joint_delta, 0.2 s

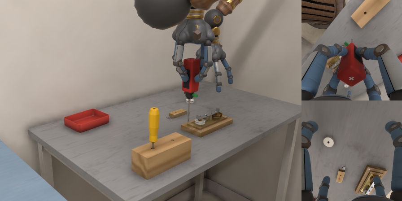R joints 107 97 -136 117 72 -46 -91, 268 -650 119, 0 0 -100, -26 96 0, 195, tips 0 -110 179, 109 0 179, 0 109 179, -109 0 179. L joints -4 67 -89 107 69 -98 -26, 392 -233 255, 0 1 -100, 71 71 0, 35, tips 0 27 179, 27 0 179, 0 -28 179, -28 0 179. Torso joints 515. Base. Camera 496 803 519, 2 -95 -32, -100 -3 2

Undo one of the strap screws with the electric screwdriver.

R500501500501501500500500t500500500i500500500m500500500r500500500 L428502515450497509520486t500478488i469500482m500532482r532500481 B500500500
